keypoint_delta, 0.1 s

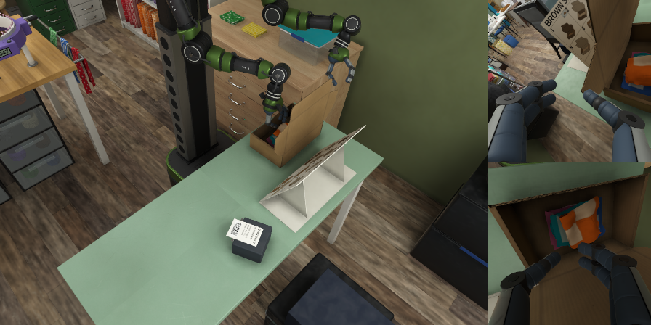R 172 1048 1108, 30 95 11, 72 -30 62, 24, tips 0 -21 145, 12 20 147, -12 20 146. L 445 936 1255, 10 59 -80, -84 49 25, 39, tips 0 29 145, 12 -27 147, -12 -27 147. Base. Camera 1204, 2 77 64, 100 -2 0

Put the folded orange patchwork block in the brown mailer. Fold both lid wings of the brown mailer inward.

R470484487513498501523488498t500500500i500500500m500500500 L500500500496502501504498498t500500500i500500500m500500500 B500500500
